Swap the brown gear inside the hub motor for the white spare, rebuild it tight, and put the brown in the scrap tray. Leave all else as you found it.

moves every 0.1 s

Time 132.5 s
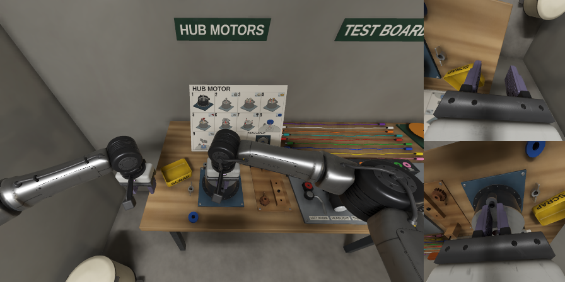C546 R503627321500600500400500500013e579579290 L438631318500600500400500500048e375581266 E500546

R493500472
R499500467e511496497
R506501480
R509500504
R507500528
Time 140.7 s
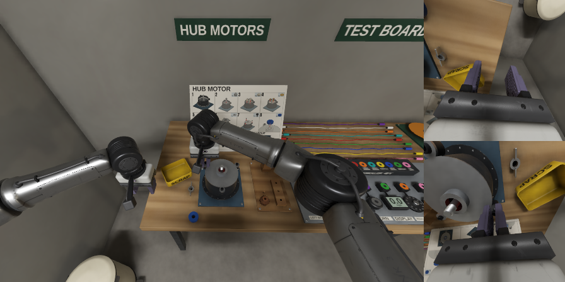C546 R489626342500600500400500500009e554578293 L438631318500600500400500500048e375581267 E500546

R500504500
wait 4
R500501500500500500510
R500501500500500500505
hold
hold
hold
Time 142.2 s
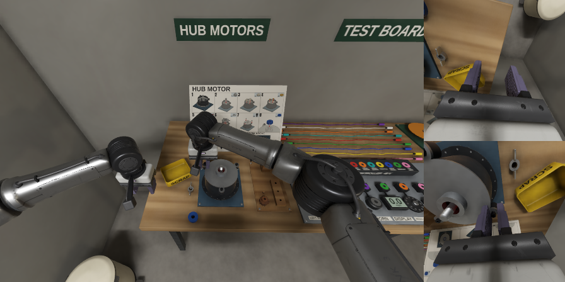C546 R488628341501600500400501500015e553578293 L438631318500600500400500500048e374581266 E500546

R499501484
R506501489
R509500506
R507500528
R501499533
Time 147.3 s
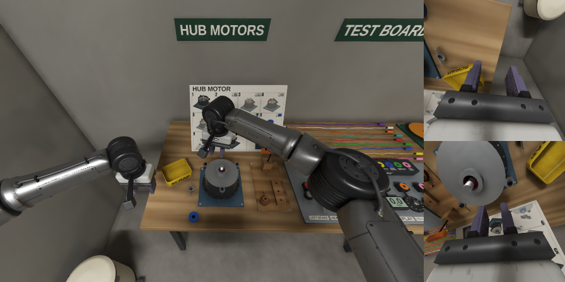C546 R502618348500600500406500533030e563573293 L438631318500600500400500500048e375581267 E500546

R549494505499535500500
R549494505499535500500
R549493505500535500500
R550493505500536500500
R550493505500536500500
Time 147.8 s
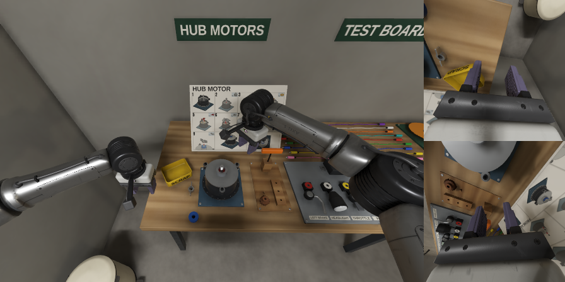C546 R527614351500600500442500581035e582572289 L438631318500600500400500500048e375581267 E500546

R548494505500534500500
R543499504500531500500
R537507504500527499500
R524518502500518499500
R511525501500509500500e506508498
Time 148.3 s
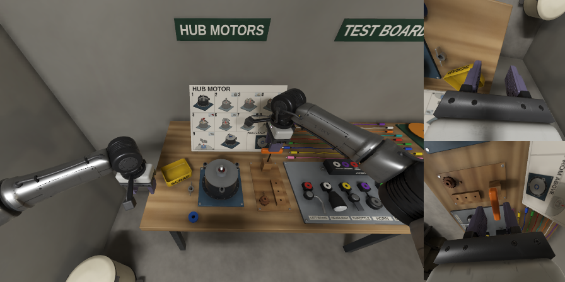C546 R551616354500600500498500600035e594573285 L438631318500600500400500500048e375581266 E500546

R504526500
R501522500
R500515500
R499509500
hold
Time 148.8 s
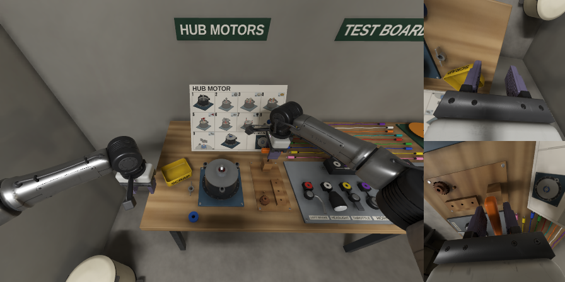C546 R552626354500600500501500600035e595576284 L438631318500600500400500500048e375581267 E500546

R500501500
hold
hold
hold
R500500500500500500466
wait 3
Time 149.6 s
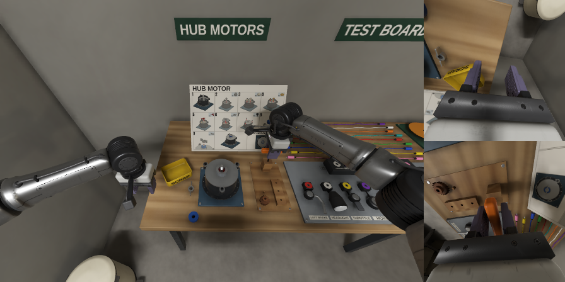C546 R552627354500600500500500600022e595577284 L438631318500600500400500500048e375581267 E500546

hold
hold
hold
hold
R500498500
R500488500
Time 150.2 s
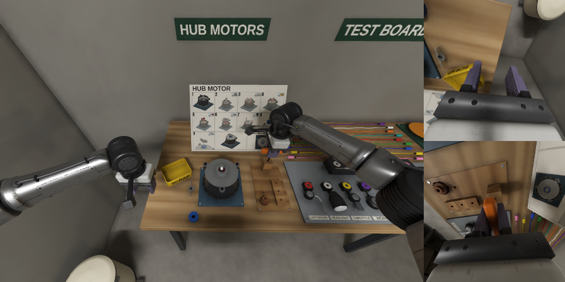C546 R552626354500600500500500600015e595577284 L438631318500600500400500500048e375581267 E500546

R500476500
R500464500
R498458499500498500500
R491462494500487500500
R482471487500474500500
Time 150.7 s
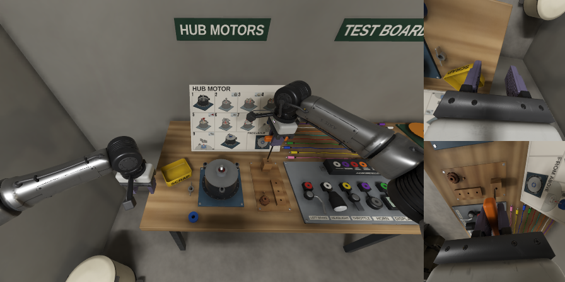C546 R549607352500600500487500599015e595568284 L438631318500600500400500500048e375581266 E500546

R472481479499461500500
R465490474499452500500
R462493473500447500500
R463494472500446501500
R463494472499447501500
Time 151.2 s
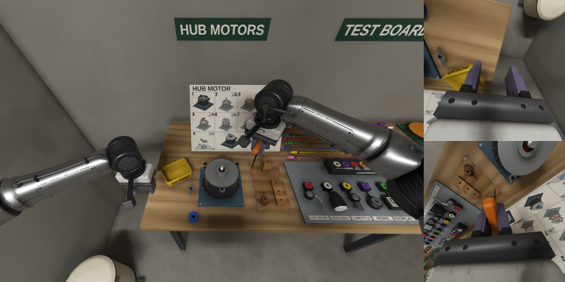C546 R530601337500600500412500547015e593565285 L438631318500600500400500500048e375581267 E500546

R463495472499447500500
R463494472500447500500
R463494473500447500500e484496506
R463495473499448500500e482495506
R466495475499451500500
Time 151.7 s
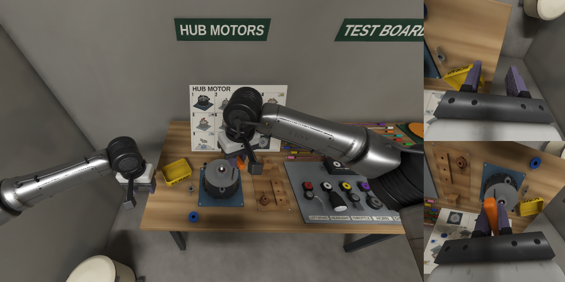C546 R510598322501600500413500451015e585564288 L438631318500600500400500500048e375581267 E500546

R473498480500461501500
R482501486500473501500
R491504493500486500500
R497505499
R500504500
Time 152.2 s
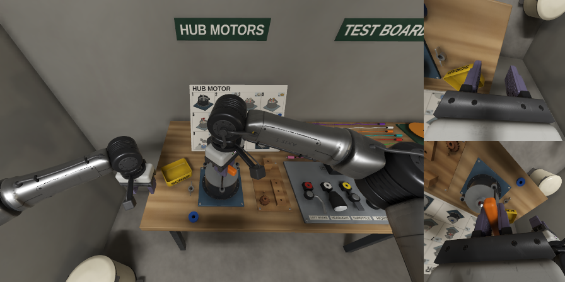C546 R503599316500600500435500424015e580565289 L438631318500600500400500500048e375581267 E500546

hold
hold
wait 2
R501502501
R501505501
R501505501
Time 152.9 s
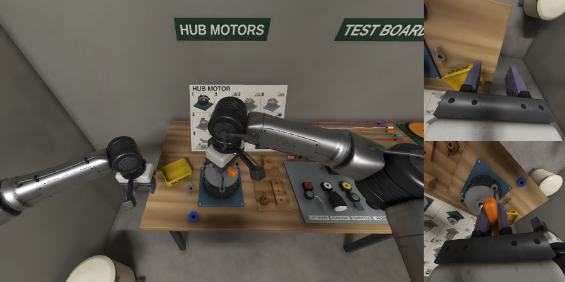C546 R504601317500600500434500424015e580566289 L438631318500600500400500500048e375581267 E500546

R500504500500503500500
R500503500500518500500
R500502500500535500500
R500502500500542500500
R500503500500543500500
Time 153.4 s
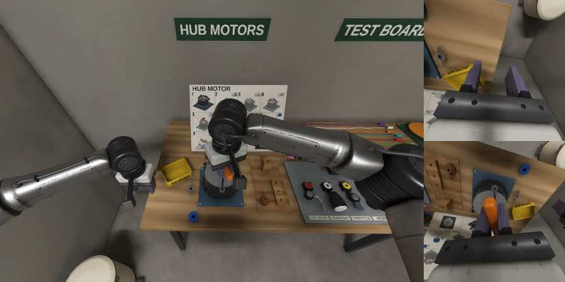C546 R504602317500600500406500467015e580566289 L438631318500600500400500500048e375581267 E500546

R500502499500544500500
R500501500500544500500
R500501500500544500500e502496499
R500501500500544500500
R500501500500544500500
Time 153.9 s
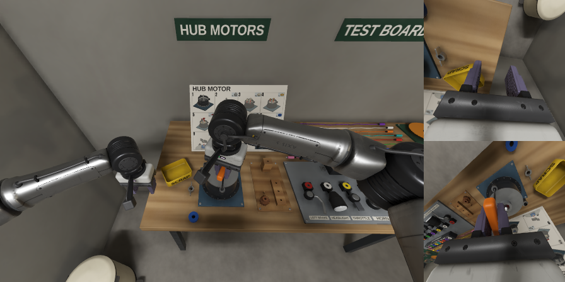C546 R504602316500600500408500539015e580565289 L438631318500600500400500500048e375581267 E500546

R500501500500542499500
R500501500500527499500
R501501500500511500500
R501501500
hold
R500501500500501500500
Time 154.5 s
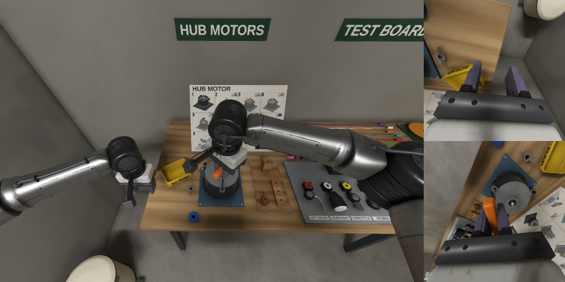C546 R504602316500600500429500571015e580564289 L438631318500600500400500500048e375581267 E500546

R501501500500496500500
R501499500500492500500
R500489500500494500500
R499477501500495499500
R495475509500487499500
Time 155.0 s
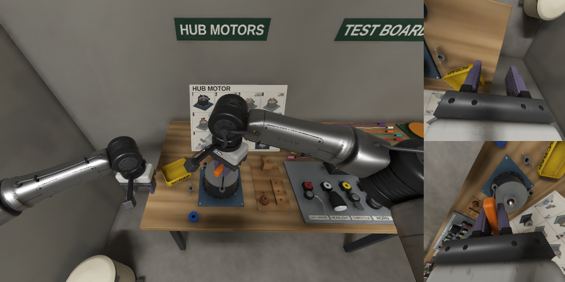C546 R504598317500600500423500564015e580562289 L438631318500600500400500500048e375581267 E500546

R491481517500476500500
R485492526500463501500
R481502534500453500500
R479508537500450500500
R479510536501450501500
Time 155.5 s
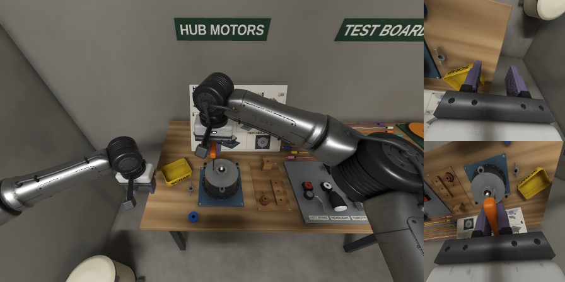C546 R495594332500600499400500497015e565561292 L438631318500600500400500500048e375581267 E500546

R483510530501457501500
R487509524501467500500
R492509514501480500500
R497508506501492500500
R500506501
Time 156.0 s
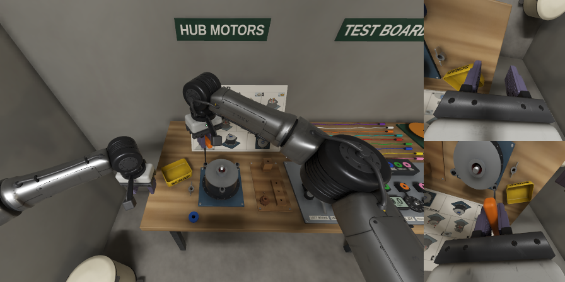C546 R489599342500600500415500448015e553564293 L438631318500600500400500500048e375581267 E500546

hold
hold
hold
hold
R500502500
R499504500
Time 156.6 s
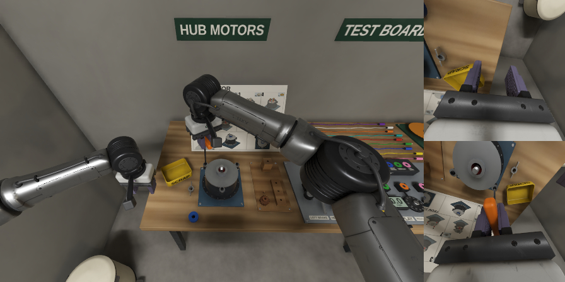C546 R489601342500600500414500448015e553564293 L438631318500600500400500500048e375581267 E500546

R499505500
R500504500500503500500
R500503500500518500500
R500502500500534500500
R500502500500542500500
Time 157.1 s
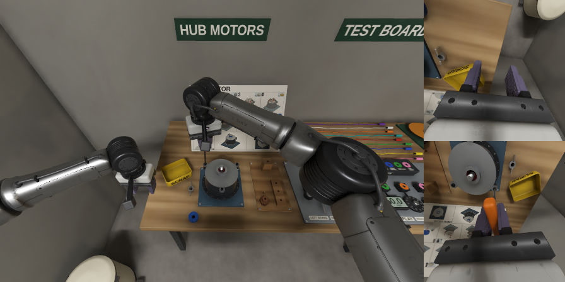C546 R489602342500600500402500480015e553565293 L438631318500600500400500500048e375581266 E500546

R500502500500544500500
R500503500500545500500
R500503500500545500500
R500503500500545500500
R500503500500546500500
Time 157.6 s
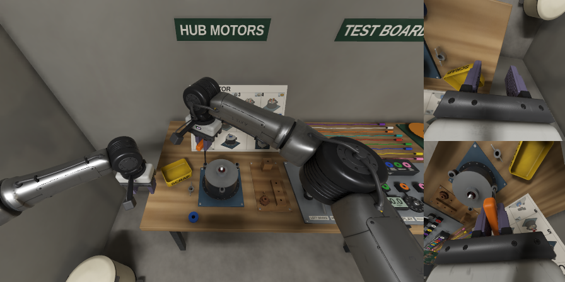C546 R489602342500600500418500558015e553565293 L438631318500600500400500500048e375581266 E500546

R500503500500546500500
R500503500500543500500
R500503500500529500500
hold
hold
